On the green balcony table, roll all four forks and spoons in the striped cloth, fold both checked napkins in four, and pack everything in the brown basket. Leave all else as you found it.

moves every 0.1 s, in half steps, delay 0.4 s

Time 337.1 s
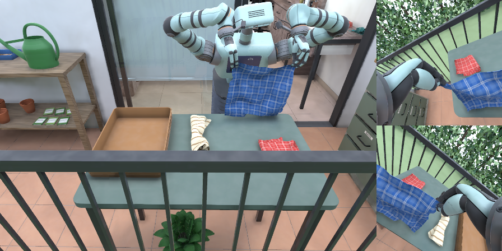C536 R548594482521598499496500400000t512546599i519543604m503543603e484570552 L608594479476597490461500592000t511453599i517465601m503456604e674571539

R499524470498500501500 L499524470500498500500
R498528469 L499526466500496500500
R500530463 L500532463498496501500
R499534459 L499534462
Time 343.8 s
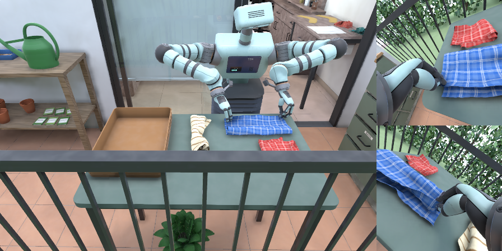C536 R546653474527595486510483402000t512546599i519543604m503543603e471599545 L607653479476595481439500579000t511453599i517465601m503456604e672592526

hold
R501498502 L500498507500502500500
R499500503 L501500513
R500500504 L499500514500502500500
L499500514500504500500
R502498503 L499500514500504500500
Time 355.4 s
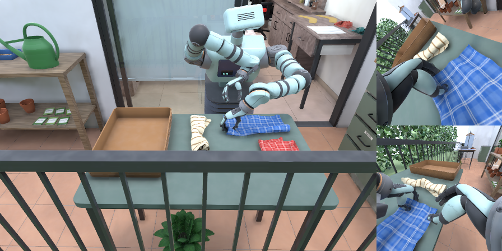C536 R553638492502571430400500497035t512515605i518563606m503563605e514572521 L547657461501600500600499501017t514470601i517444603m503438604e628618501

L505502501t500502501i500500501m500502501
Lt500496500i500502500m500502500
L505504501t501489498i500507499m500504499
L507504500t502480495i499514497m500507498
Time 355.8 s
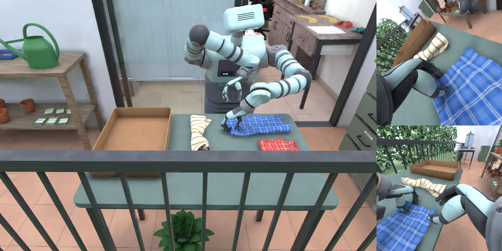C536 R553638492502571430400500497035t512515605i518563606m503563605e514572521 L548656461501600500600499501030t512481604i518438606m503438606e629618502

L507502500t502479493i499515496m500508497
L506502503t503477490i499518494m500509497
L505498504t502482491i500514494m500509497
L504498502
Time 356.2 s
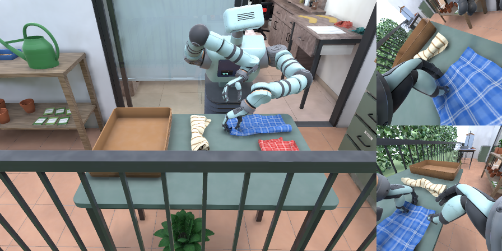C536 R552638492502571430400500497035t512515605i518563606m503563605e514572521 L549656461501600500600499501017t513472603i518442605m503442605e630618502

L504498502t502484492i500514495
L506498503t502484492m501504500
L506498503t501483491i498516494m501504499
L505498501t501483491i498517493m500504499
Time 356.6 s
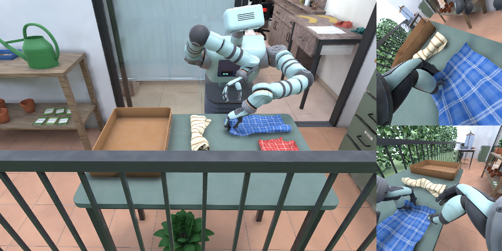C536 R553638492502571430400500497035t512515605i518563606m503563605e514572521 L550657461501600500600499501000t515461600i518450603m503451602e631619502

Lt502482490m500504499
L503498501i500518493
Lm500504499
Lt501481489i497519492m500504498
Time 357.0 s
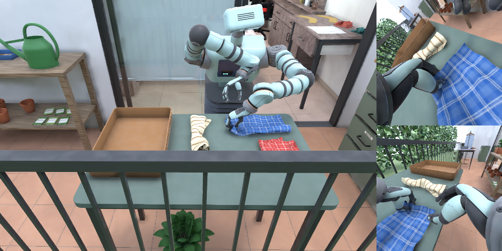C536 R553638492502571430400500497035t512515605i518563606m503563605e514572521 L551657461501600500600499501000t514460600i517449604m504453602e632619502

Lt501480489m500504498
hold
Li492514493m501505498
Lt502480489i492514494
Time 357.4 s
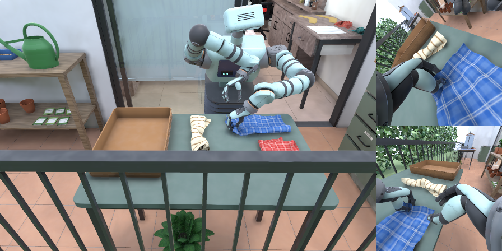C536 R552638492502571430400500497035t512515605i518563606m503563605e514572521 L551657461501600500600499501000t516460601i522451604m503455602e633619502

Li494516493
L501496502i498518492m500507497
Li495517492m500508496
L499498503i497518491
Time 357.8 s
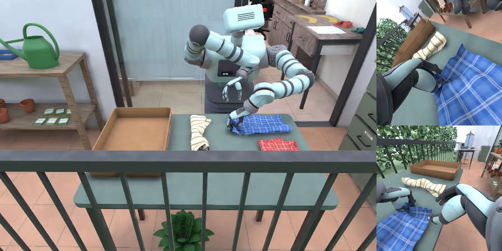C536 R553638492502571430400500497035t512515605i518563606m503563605e514572521 L551657461501600500600499501000t512458600i519452604m504453603e633619502

Lt506480489i500519491
hold
hold
Lm501509496
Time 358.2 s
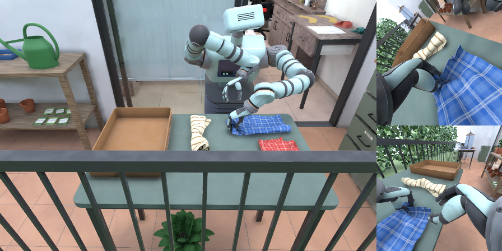C536 R553638492502571430400500497035t512515605i518563606m503563605e514572521 L551656461501600500600499501000t510458600i517452605m503453604e633618502

Lt506480488
hold
hold
hold
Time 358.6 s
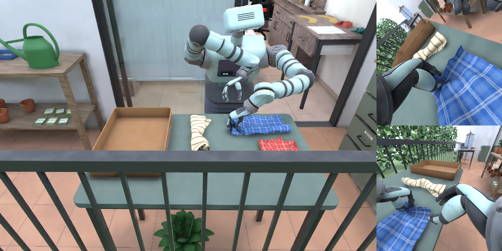C536 R552638492502571430400500497035t512515605i518563606m503563605e514572521 L551656461501600500600499501000t510458601i517452605m503451605e633618502

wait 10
L504488502502500499500
L505478501
L506472503503498501500
L507472505
L509472504503500498500
L513472502
L514474501504500500500
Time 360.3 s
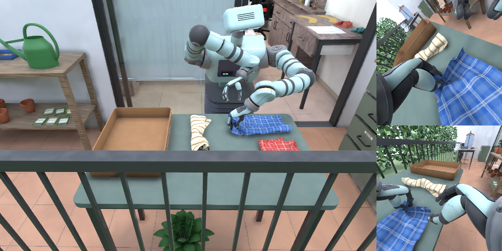C536 R552638492502571430400500497035t512515605i518563606m503563605e514572521 L552653461502600501600498501000t510458601i517452605m503451605e633617502

L517474502505498501500
L520472502506498503500
L523472503505500501500
L525474504505498501500
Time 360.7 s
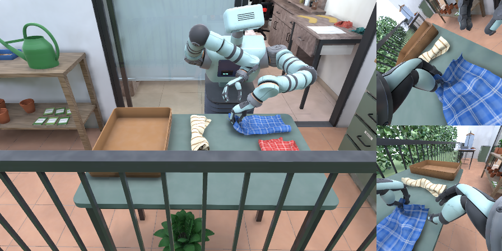C536 R552638492502571430400500497035t512515605i518563606m503563605e514572521 L555647461502600504600498501000t510458601i517452605m503451605e634614502

L525476504507498500500
L524480502507500500500m501510495
L524484502507500500500
L527486503
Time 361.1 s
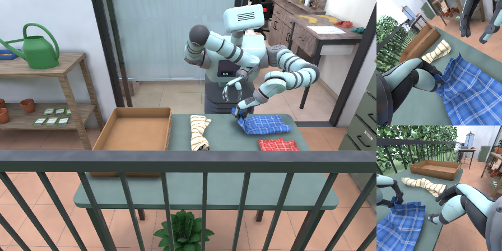C536 R553638492502571430400500497035t512515605i518563606m503563605e514572521 L560642462500600508600499503000t510458601i517452605m503451605e638612503

L527484503504500500500
L528486505506500499500
L527490503507500500500
L517494502
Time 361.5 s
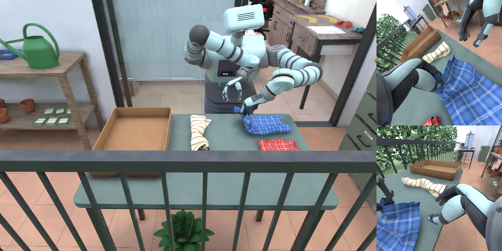C536 R553638492502571430400500497035t512515605i518563606m503563605e514572521 L566639462500599513600500503000t510458601i517452605m503451605e641610503

hold
hold
hold
R499496503
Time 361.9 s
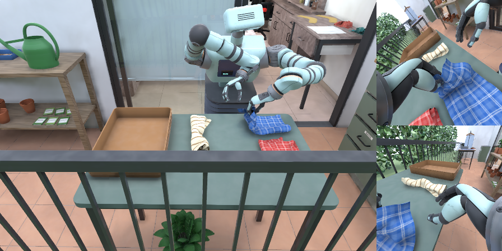C536 R553638492502571430400500497035t512515605i518563606m503563605e514572521 L571637462499598517600500503000t510458601i517452605m503451605e644610504

hold
hold
hold
R510498501496500500500t500498500i500502500m500502500
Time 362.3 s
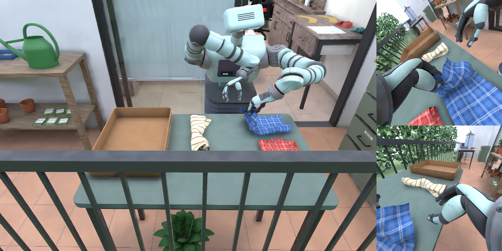C536 R553638492502571430400500497035t512515605i518563606m503563605e514572521 L571637462500598517600500503000t510458601i517452605m503451605e644610504

R520498502493500500500 L499496503502500499500
R524498502493500500500t500495500i500505500m500506500
R523498500493500500500t500498500i500502500m500502500 L499496503503500501500
R521500500493500500500t500494500i500506500m500506500
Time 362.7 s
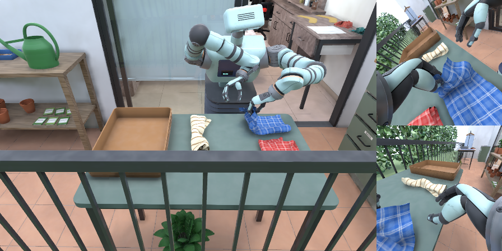C536 R554638492502570429400500497036t512515605i518563606m503563605e515572521 L571637462500598517600500503000t510458601i517452605m503451605e644610504

R519500501493500500500t500498500i500502500m500501500 L499498503502500499500
R517498502493500500500t500493500i500506500m500506500 L501498502502500499500
R514498501493500500500t500497500i500502500m500502500 L501496502503500501500
R512500500493500500500t500493500i500507500m500507500 L499496503503500501500
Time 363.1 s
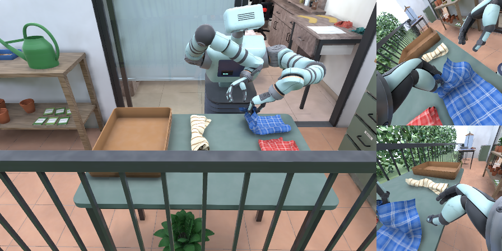C536 R559638491502566425400500497044t512511605i518568606m503568605e522572522 L572637462500598519600500503000t510458601i517452605m503451605e643610504

R512500500493500500500t500497500i500503500m501503500
R511500498493500500500t501492500i500507500m501508500 L499496503502500499500
R509500499492500498500t501496500i500504500m500504500 L499496503503500501500
R504500500492500498500t500493500i500507500m500507500e514502504 L499496503503500501500
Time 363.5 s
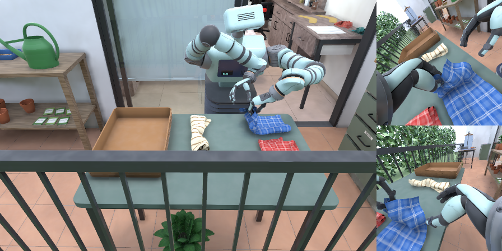C536 R563638491502562422400500497054t512506605i518573606m503573605e526573522 L572637462500598521600500503000t510458601i517452605m503451605e642610504

R503500498493500500500 Le488512495
R501502495t500494499i500505499m500506499 L499496503502500499500
R501504490i500503499 L501498502503500501500
R499508482t500496499i500504499m500505500 L499500503503500501500
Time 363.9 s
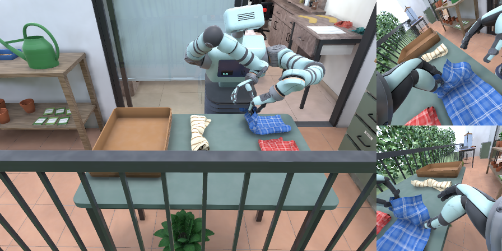C536 R565639490502557418400500498068t513499605i518580606m503580606e530573523 L572637462499597523600500503000t510458601i517452605m503451605e642610504

R499510478m500502501 L499498503502500499500
R498510476t500496499i500504499m500504500 L499496503502500499500
R498510476 L499496503503500501500
R499510478 L499496503503500501500e485514495
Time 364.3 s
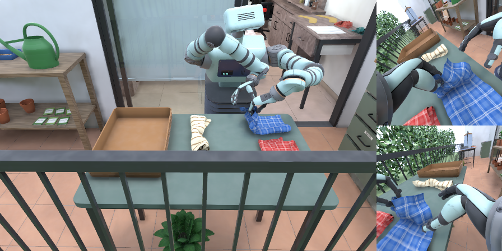C536 R565640487502556417400500498080t513493604i518585605m503586605e531575523 L572637462499597525600500503000t510458601i517452605m503451605e641611503

R497510479m500501500e503512494 L499498503502500499500e485516495
R497508479e505508497 L499498503502500499500
R497506479e502508496 L499496503503500501500
R497508479e502516492 L499496503503500501500
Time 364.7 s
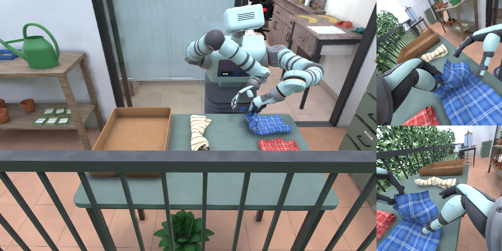C536 R565643481502556417400500498081t512490603i518589604m503589605e531578521 L572637462499596527600500503000t510458601i517452605m503451605e640612503

R497508479e498518489
R497502488e498512492 L498496501502500499500i499520491
Re500508496 L499496503
hold
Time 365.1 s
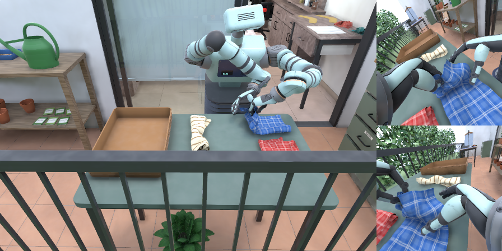C536 R565646476502556417400500498081t512489603i518589604m503590605e532579520 L572637462499596528600500503000t510458601i517452605m503451605e640613503

Lm500511495
Lt505479488
hold
L498496504
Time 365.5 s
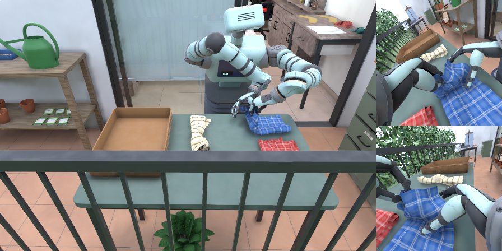C536 R565647474502556417400500498081t512489603i518589604m503590605e531580520 L573637462500596529600500503000t511458601i519453605m504451605e639613503

L496496505i497519490
hold
hold
R498498501498500501500 Li498520490
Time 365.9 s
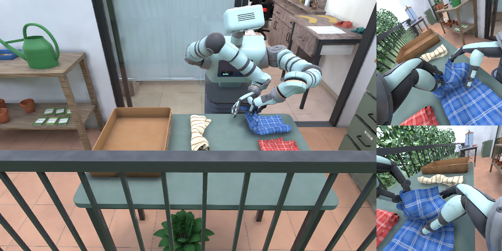C536 R565647474502556417400500498081t512489603i518589604m503590605e531580520 L572637462499596529600500503000t511458601i519453605m502452605e639613503

hold
R499496503
hold
hold
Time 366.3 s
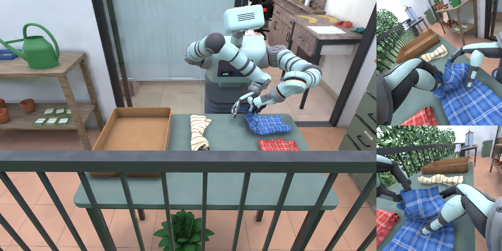C536 R565647474502556417400500498081t512489603i518589604m503590605e532580520 L572637462499596529600500503000t511458601i518453605m502452605e639613503

hold
Lt506478487
hold
hold
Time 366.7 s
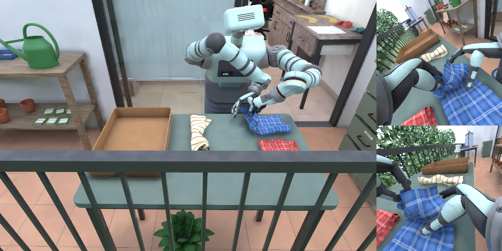C536 R565647474502555417400500498081t512489603i518589604m503590605e532580520 L572637462499596529600500503000t510458601i517453605m502452605e639613503

hold
Lm502511495
hold
hold
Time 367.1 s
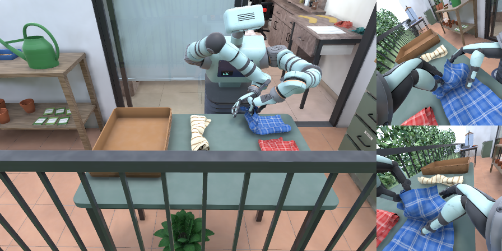C536 R565647474502555417400500498081t512489603i518589604m503590605e532580520 L572637462499596529600500503000t510458601i517453605m503452605e639613503

hold
Lm501511494
hold
hold
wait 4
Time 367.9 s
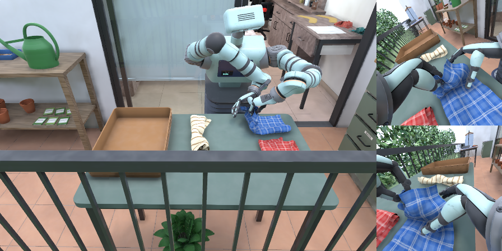C536 R565647474502555417400500498081t512489603i518589604m503590605e532580520 L572637462499596529600500503000t510458601i517453605m503452606e639613503

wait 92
R501496502501496497500t500503501i500497501m500496500
R505496501502494496500t500506501i500494501m500497500
R508496502502494496500t500506501i500494501m500495500 L501498502
R508494502502494496500t500505501i500497501m500499500
R508494502502494496500t500515502i500491502m500495501
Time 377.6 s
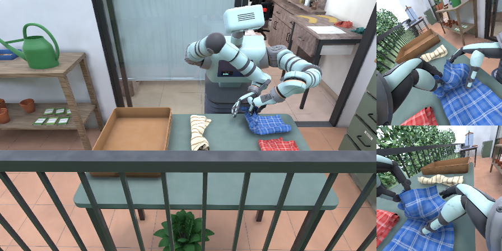C536 R565647474502556417400500497081t512490603i518589604m503590605e531580520 L572637462499596529600500503000t510458601i517453605m503451606e639613503

R508494502502494496500t500505500i500495500m500495500 L502496503498500501500
R508492502501494497500i500498499m500495500
R508492502501494497500t500498499i500499499m500494500 L502496503
R509492504502496496500t500502499i500498499m500495500 L504498502
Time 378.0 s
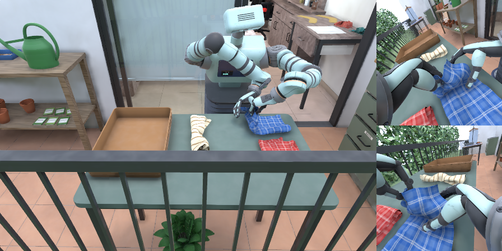C536 R567646474507557418400503493076t513496604i518583605m503585605e530580519 L573637462499596529600500503000t510458601i517453605m503451606e639613503

R508490507501496495500t500504500i500496500m500493500 L504498502501500502500
R509488508501494495500t500504500i500495500 L504496502
R511486507502494496500t500505500i500495500m500495500 L504496502499500503500
R511486507502494496500i500495500m500495500 L505498504
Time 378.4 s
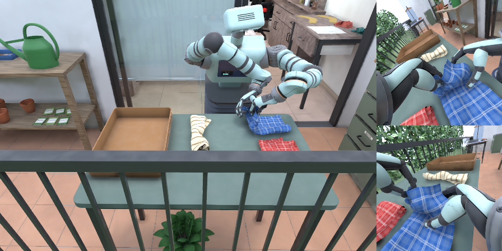C536 R570645474513558420401505488064t513502605i518578605m504579605e529579519 L573637462499596529600500503000t510458601i517453605m503451606e640613503

R510486510502494496500t500506500i500495500m500495500 L507498505
R510488510502494496500t500504500i500495500m500495500 L506496503499500503500
R511490507501494497500t500506500i500495500m500495500 L506496503
R511492507501494497500t500504500i500495500m500495500 L506496503499500503500
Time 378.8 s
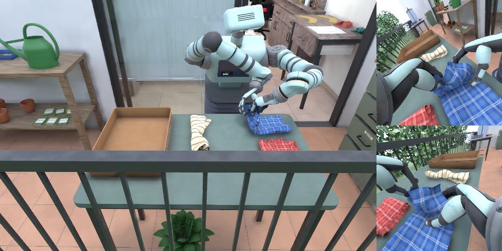C536 R572643475518559421402509484053t513507605i518572605m504572605e528578520 L574637461497596529600502503000t510458601i517453605m503451606e642614503

R511492507502496496500t500506500i500495500m500495500 L506496503500500504500
R510492506502496496500t500504500i500495500m500495500 L507498505500500504500
R510494506502494496500t500506500i500495500m500495500 L509500504498500504500
R510494506502494496500i500495500m500495500 L509498504498500504500
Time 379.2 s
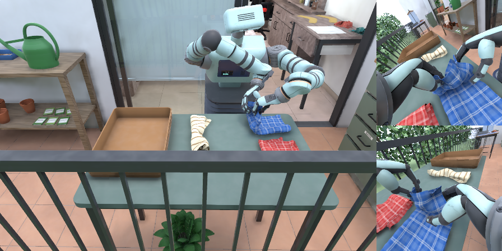C536 R575642477523559423403512480041t513512605i518566605m504566605e527577520 L576637462496596528600504503000t510458601i517453605m503451606e644615504

R510494506501496497500t500504500i500495500m500495500 L509498504499500505500
R510494506501496497500t500504500i500495500m500495500 L509498504499500505500
R510496506501496497500t500505500i500495500m500495500 L509498504
R505496504501498497500t500505500 L505498504501500502500
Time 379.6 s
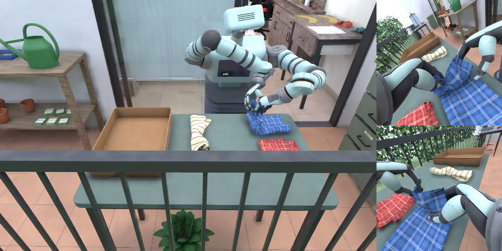C536 R578641478527560425404514477031t513517605i518561605m504561605e527577520 L578637462493596528600507503000t510458601i517453605m503451606e646616504

Rt500506498i500496499m500498499
Rt501515496i500490497m500494498
Rt500501500i500500501m499500500
Ri500503501m500501501
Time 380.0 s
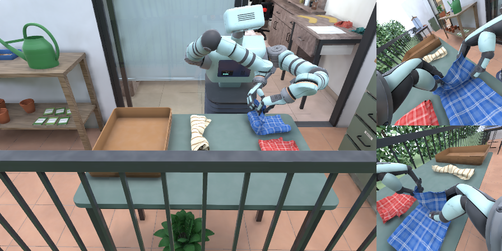C536 R581640479531560427405517474019t513523605i518554605m504554605e527577520 L580637462490596527599510503000t510458601i517453605m503451606e649617505

hold
Ri500502500
hold
hold
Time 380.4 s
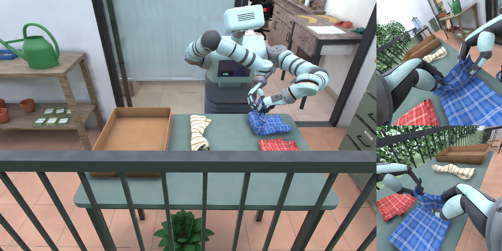C536 R581640479531560427405517474007t513531603i518549605m503551605e527577520 L580637462489596527599511503000t510458601i517453605m503451606e649618505

hold
hold
hold
R499498498m500499500
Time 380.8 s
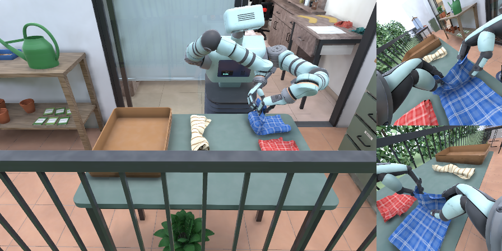C536 R581640479531560427405517474013t513527604i518553605m504553605e527577520 L580637462489596527599511503000t510458601i517453605m503451606e649618505

R500498493500498500500t500505499i500496499m500498499
R499498494t500502500i500498500m500497500
R498496497t500506499i500496499m500498499
Rt501514495i499491497m500495498
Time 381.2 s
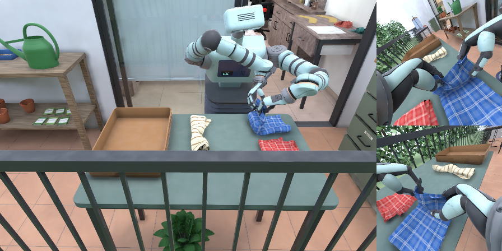C536 R581640479531560427405517474014t513527604i518553605m504553606e527577520 L580637462489596527599511503000t510458601i517453605m503451606e649618505

R498498501t500502500i500497500m500497500
R496498500t500502499i500498500m500499500
R494498501t502513494i500491496m500495498
Rt503525487i499483492m500491496
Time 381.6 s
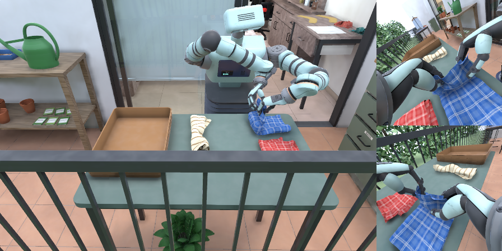C536 R581640477532561427405517473006t513531604i518549605m504550605e526578519 L580637462489596527599511503000t510458601i517453605m503451606e649618505

Rm500491496
Ri499483492
Rt504525486i499482491m501492496
Rt504526486i500481490m501492496 L499496503498500501500
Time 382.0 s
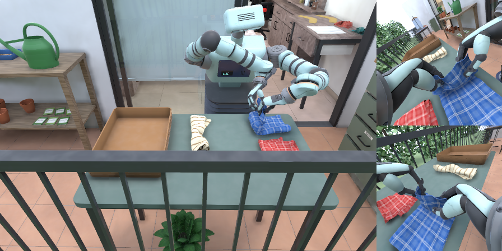C536 R581641477532561427405517473000t513534603i518546604m504547604e526578519 L580637462489596527599511503000t510458601i517453605m503451606e649618505

R501498502502498499500 L504498502498500504500
R505500504502496499500 L509500504498498508500
R512502505502496499500 L515504505497500511500
R518504503503494501500 L522508506497500511500
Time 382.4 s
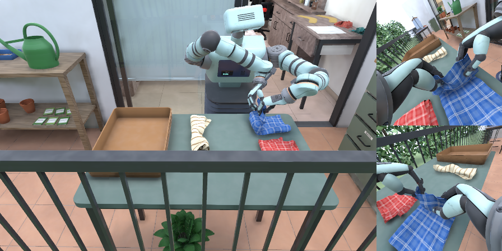C536 R581641477532561427405517473000t513536602i517547605m504545604e526578519 L580637462489596527599511503000t510458601i517453605m503451606e649618505

R521506504503494501500 L526510506498500508500
R522508506503496501500 L526512506498500508500
R520508507500496500500 L525512507497500511500
R519508505500494500500 L522512506497500511500
